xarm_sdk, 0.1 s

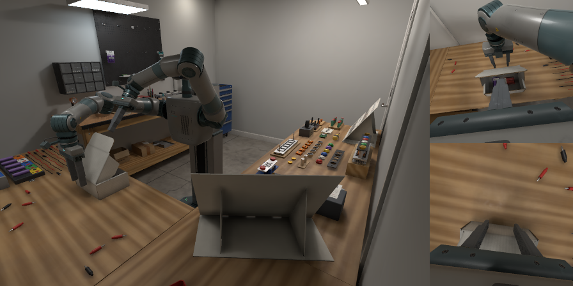R 767 -7 73, 0 0 -100, -1 -100 0, 71. L 580 -4 260, 65 -1 -76, -1 -100 0, 0. Base. Camera 1106 977 569, -75 -55 -36, -58 81 -1
right.set_servo_cartesian([766.9, -7.4, 73.5, -179.9, -0.1, -0.7])
right.set_gripper_position(470)
left.set_servo_cartesian([580.2, -4.1, 259.9, -179.8, -40.9, -0.9])
left.set_gripper_position(0)
base.move(0.0, 0.0, 0.0)

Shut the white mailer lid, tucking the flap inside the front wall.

right.set_servo_cartesian([762.7, -7.8, 71.4, -179.9, -0.1, -0.7])
left.set_servo_cartesian([590.3, -3.1, 261.0, -179.8, -40.8, -1.4])
